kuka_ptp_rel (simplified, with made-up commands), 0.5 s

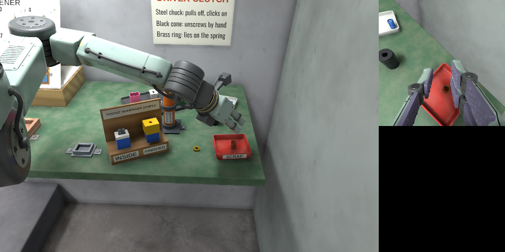R joints -49 95 95 130 -47 -67 98, 745 -149 845, 67 -20 -72, -21 -98 8, 27. Torso joints 621. Base. Camera 131 -399 1290, 69 44 -58, 54 -84 1

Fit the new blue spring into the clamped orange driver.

PTP_REL {A1 3.98, A2 -2.61, A3 -3.54, A4 -6.94, A5 -3.76, A6 -8.91, A7 -13.45}
